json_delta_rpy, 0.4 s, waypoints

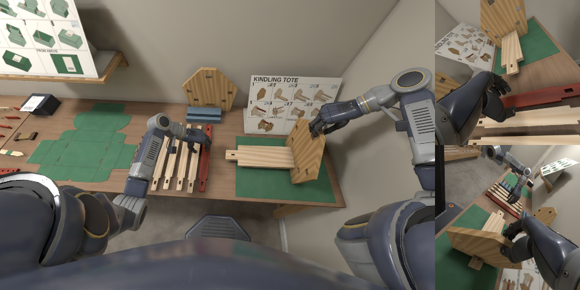R 445 -343 1128, 0 4 -100, 3 100 4, 12, tips 15 32 124, 25 59 125, 7 59 125, -10 42 56, -22 42 51. L 442 104 949, -7 -9 -99, -29 95 -7, 36, tips 15 -22 124, 21 -72 125, 4 -73 125, -12 -75 122, -27 -77 109. Base. Head 4 60. Camera 98 4 1604, 50 3 -87, 6 -100 0

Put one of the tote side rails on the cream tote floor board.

{"right": {"position": {"x": 0.1, "y": -1.5, "z": -6.6}, "rotation": {"roll": -0.1, "pitch": 0.3, "yaw": 0.0}, "grip": 0.01, "thumb": {"thumb_x": 3.7, "thumb_y": 31.2, "thumb_z": -13.2}, "index": {"index_x": -4.4, "index_y": -15.5, "index_z": -6.4}, "middle": {"middle_x": -1.7, "middle_y": -14.0, "middle_z": -7.5}, "ring": {"ring_x": -0.1, "ring_y": 0.2, "ring_z": -0.3}, "little": {"little_x": 0.5, "little_y": -0.4, "little_z": 0.4}}, "left": {"position": {"x": -1.3, "y": 28.7, "z": -14.5}, "rotation": {"roll": 4.4, "pitch": -3.0, "yaw": -13.9}, "grip": 0.42, "thumb": {"thumb_x": -0.6, "thumb_y": 2.5, "thumb_z": 0.9}, "index": {"index_x": 0.0, "index_y": -1.4, "index_z": 0.5}, "middle": {"middle_x": 0.0, "middle_y": -2.0, "middle_z": 0.3}, "ring": {"ring_x": 0.0, "ring_y": 0.7, "ring_z": 0.0}, "little": {"little_x": 0.1, "little_y": -0.3, "little_z": 0.3}}, "base": {"forward": 0.0, "left": 0.1, "turn_left": 0.0}, "head": {"pan": -0.2, "tilt": -0.1}}
